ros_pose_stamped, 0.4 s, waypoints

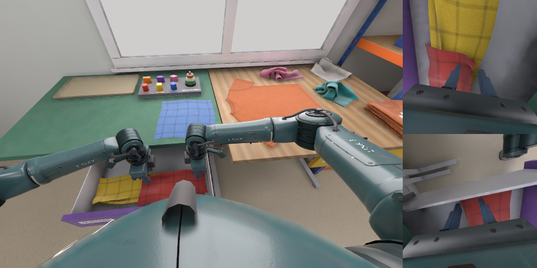R 397 -21 698, 0 1 -100, -100 -1 0, 40. L 396 171 696, 0 1 -100, 100 0 0, 40. Base. Head -6 49. Camera 107 -8 1244, 66 -7 -75, -10 -100 0
right_pose: {position: {x: 0.3973, y: -0.0215, z: 0.6982}, orientation: {x: -0.709, y: 0.705, z: 0.004, w: 0.003}}
right_gripper: {position: 0.0398}
left_pose: {position: {x: 0.3962, y: 0.1712, z: 0.6965}, orientation: {x: -0.709, y: -0.706, z: -0.002, w: 0.002}}
left_gripper: {position: 0.0402}
base: {forward: 0.0000, left: 0.0000, turn_left: 0.000}
head: {pan: -0.100, tilt: 0.849}

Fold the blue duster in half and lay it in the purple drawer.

right_pose: {position: {x: 0.3974, y: -0.0249, z: 0.7458}, orientation: {x: -0.710, y: 0.705, z: 0.003, w: 0.003}}
left_pose: {position: {x: 0.3957, y: 0.1692, z: 0.7439}, orientation: {x: -0.708, y: -0.706, z: -0.003, w: 0.002}}
base: {forward: 0.0000, left: 0.0001, turn_left: 0.000}
head: {pan: -0.099, tilt: 0.849}
